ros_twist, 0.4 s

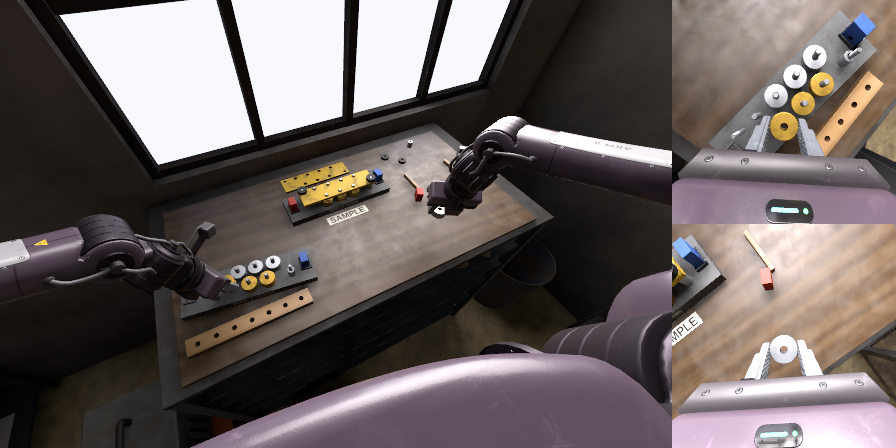R 487 -444 113, 31 -15 -94, -42 -91 0, 37. L 472 127 83, 22 -26 -94, -77 -64 0, 38. Base. Camera 128 -26 661, 58 -20 -79, -32 -95 0

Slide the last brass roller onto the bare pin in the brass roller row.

right_twist: {linear: {x: -0.001, y: -0.001, z: 0.000}, angular: {x: 0.00, y: 0.00, z: 0.00}}
right_gripper: {position: 0.000}
left_twist: {linear: {x: 0.000, y: 0.000, z: -0.064}, angular: {x: 0.00, y: 0.00, z: 0.00}}
left_gripper: {position: 0.028}
cmd_vel: {linear: {x: 0.000, y: 0.000}, angular: {z: 0.000}}
